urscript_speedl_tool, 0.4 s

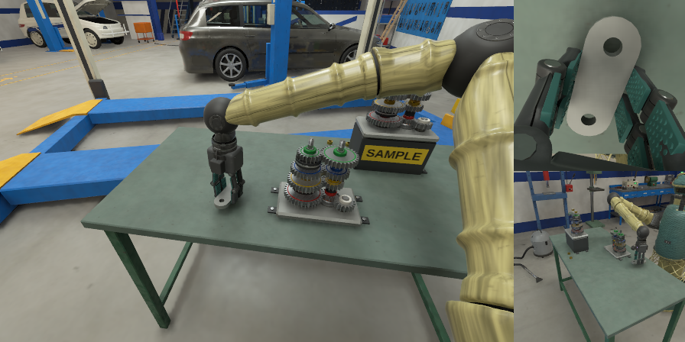R -83 437 515, -1 100 0, 90 0 -44, 43. Base. Head -11 35. Camera 483, 0 58 82, 100 0 0

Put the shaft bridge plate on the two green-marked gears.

speedl(in_tool([0.033, 0.071, -0.171, 0.00, 0.01, 0.54]), a=5)
rq_move(179)
set_base([0.000, 0.000, 0.000])
set_head([0.00, 0.00])
